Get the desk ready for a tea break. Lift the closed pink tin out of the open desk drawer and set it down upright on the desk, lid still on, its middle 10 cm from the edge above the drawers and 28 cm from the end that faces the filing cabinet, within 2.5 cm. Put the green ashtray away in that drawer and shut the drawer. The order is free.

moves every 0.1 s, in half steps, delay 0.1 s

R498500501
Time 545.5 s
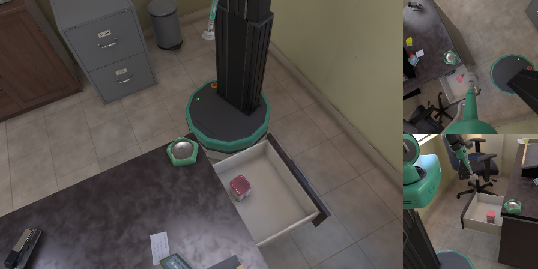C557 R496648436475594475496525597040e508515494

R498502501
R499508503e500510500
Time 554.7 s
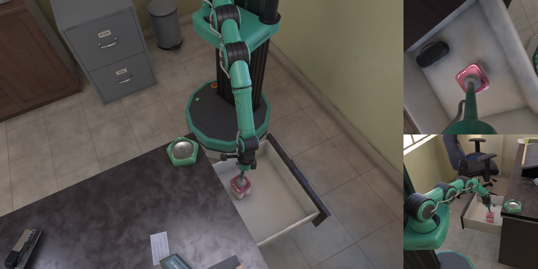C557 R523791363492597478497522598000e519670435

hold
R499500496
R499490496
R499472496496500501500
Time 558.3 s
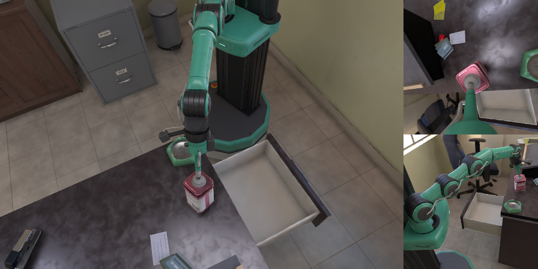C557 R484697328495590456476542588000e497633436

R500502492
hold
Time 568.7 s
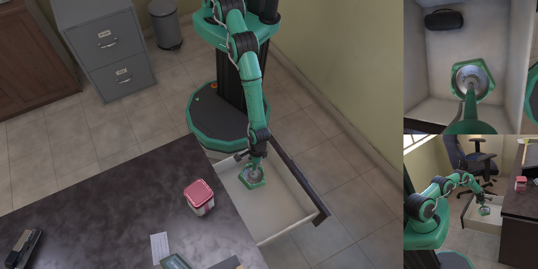C557 R537786369498598478451518585000e525661436

hold
R497508499e501502497
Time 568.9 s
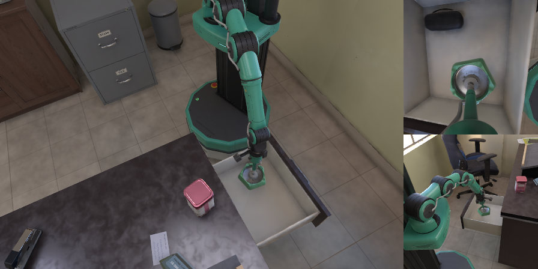C557 R537786369498598478451518585000e525661436

R497522499e501518497
R500538500e503532497
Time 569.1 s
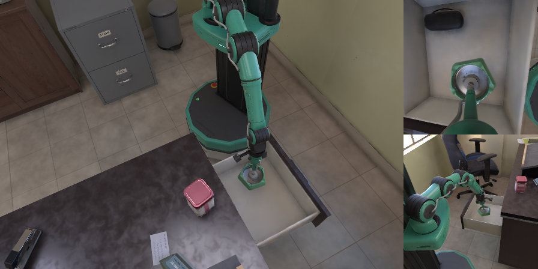C557 R537788370498598478451518585000e525663436

R501546496e504542499
R499558498e502554499
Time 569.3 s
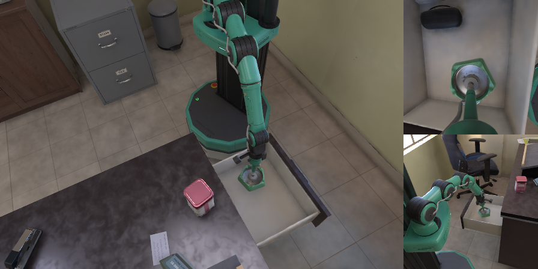C557 R537793370498598478451518585000e525668435

R499558498496500501500e502554499
R499550498e502546499
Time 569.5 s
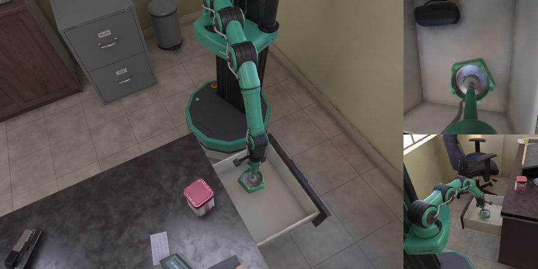C557 R537800370498598478451518585000e525674436

R499542498e502538499
R499542498e500540500
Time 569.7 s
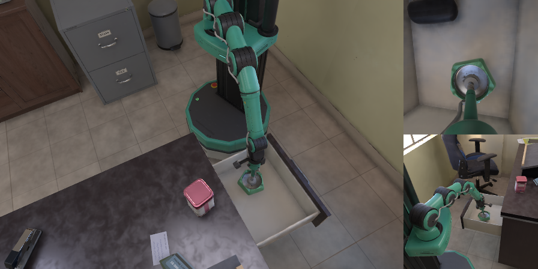C557 R537805369498597478451518585000e525679436

R499538498e500536500
R499530498e499528498
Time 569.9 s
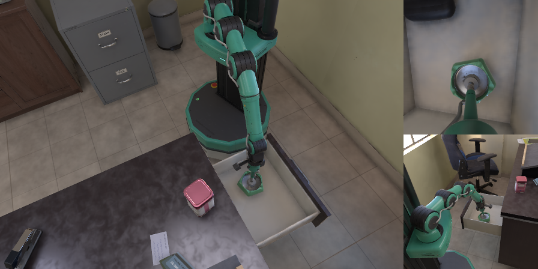C557 R537809370498597478451518585000e525683436

R499526498e501524497
R499528498e499524498
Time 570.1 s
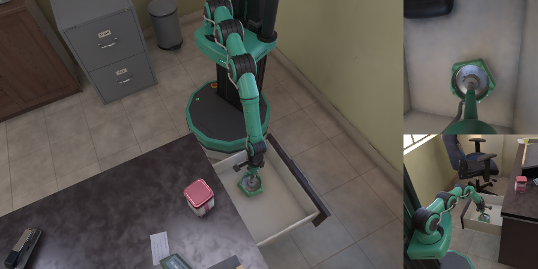C557 R537812370498597478451518585000e525686436

R499522498e501518497
Re501504497
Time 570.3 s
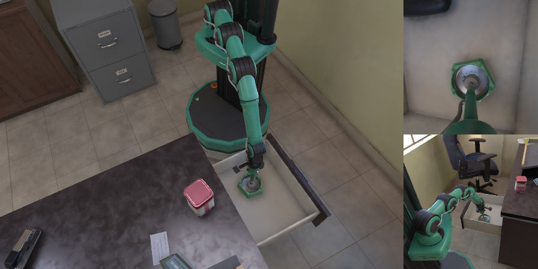C557 R537815370498597478451518585000e525689436

hold
hold
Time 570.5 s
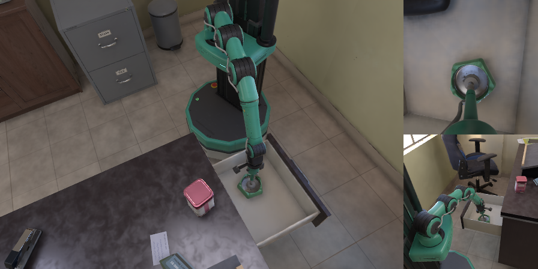C557 R537814370498597478451518585000e525688435

hold
hold
hold
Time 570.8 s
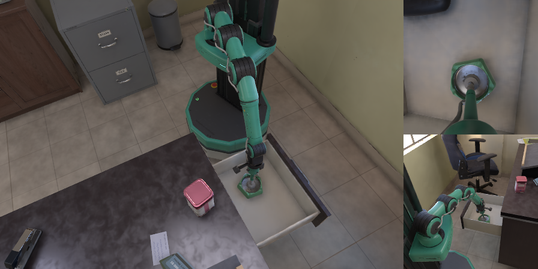C557 R537814370498597478451518585000e525688435

R499506498
R499512498
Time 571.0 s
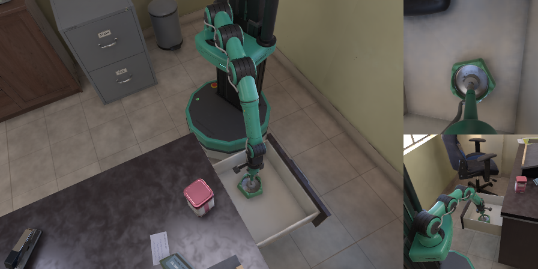C557 R537815369498597478451518585000e525689435

R499514498
R499512498
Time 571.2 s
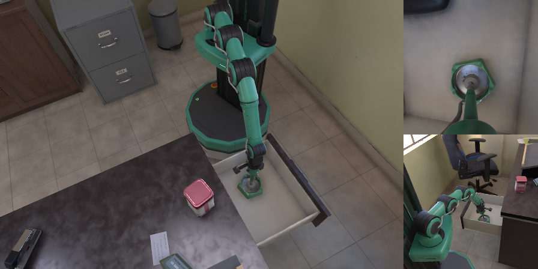C557 R537816369498597478451518585000e525690436

R499514498
R499500498
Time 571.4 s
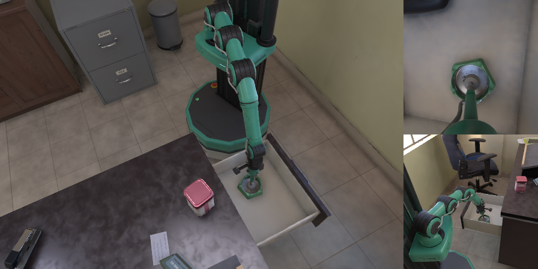C557 R537816369498598478451518585000e525691436

R498500501
hold
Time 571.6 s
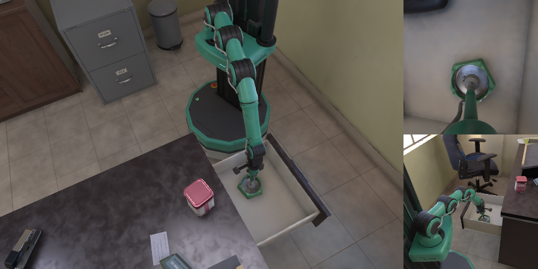C557 R537816369498597478451518585000e525690436

hold
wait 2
R499502498500500500530
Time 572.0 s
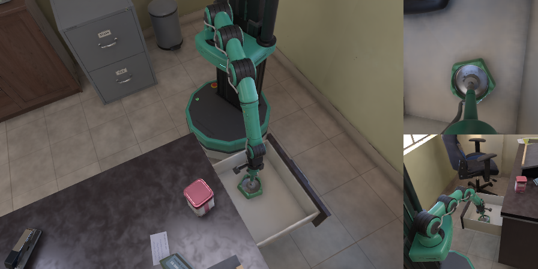C557 R537816370498597478451518585000e525690436

hold
hold
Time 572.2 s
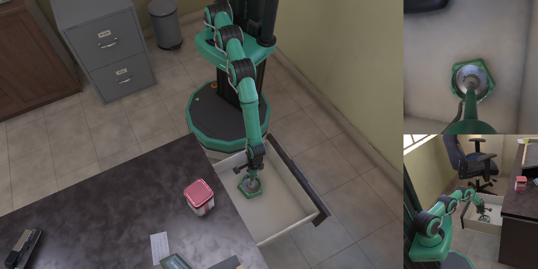C557 R537816370498598479451518585000e525691436

hold
hold
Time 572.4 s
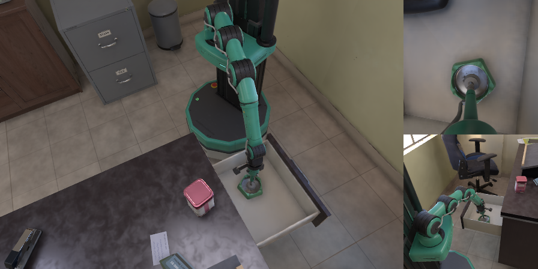C557 R537816369498598478451518585040e525690435

hold
hold
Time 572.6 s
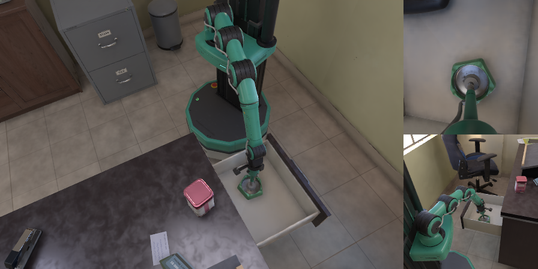C557 R537816369498597478451518585040e525690435

hold
R499482504
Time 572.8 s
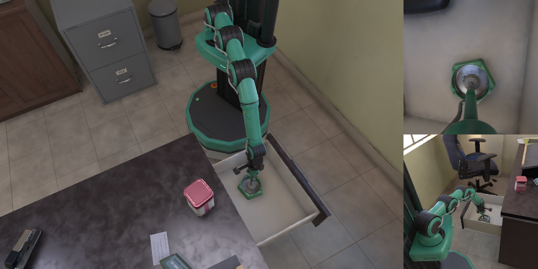C557 R537816369498597478451518585040e525690435

R499458504496500499500
R503430503491500499500
